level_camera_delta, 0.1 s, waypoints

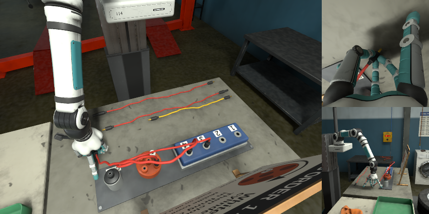R -255 611 288, -3 100 6, 83 0 55, 12, tips 0 -13 143, 98 -32 141, 8 11 143, -8 12 144, -98 -32 141. Base. Camera 637, 2 75 66, 100 -2 0

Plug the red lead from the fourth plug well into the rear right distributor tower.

R501500499500500500488t500510494i502499498m494492494r507490493l498499498 B500500500
